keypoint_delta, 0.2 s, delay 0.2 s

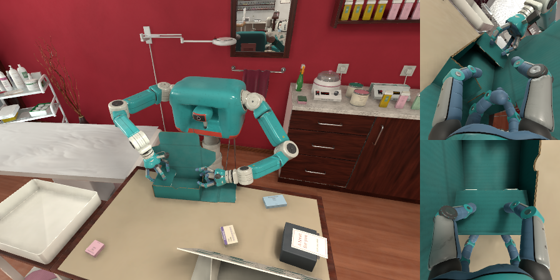R -270 728 793, 31 95 -3, -77 23 -60, 66, tips 0 -40 123, 40 0 123, 0 40 123, -40 0 123. L -73 731 763, -97 19 15, -19 -98 3, 23, tips 0 54 123, 27 0 122, 0 17 79, -24 0 120. Base. Camera 817, -2 56 83, 100 4 0

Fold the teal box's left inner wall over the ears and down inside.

R532512495442527505443496511t500500500i500500500m500499500r502500499 L501509500499498500501506500t500500500i501500501m500500500r499500500 B500500500
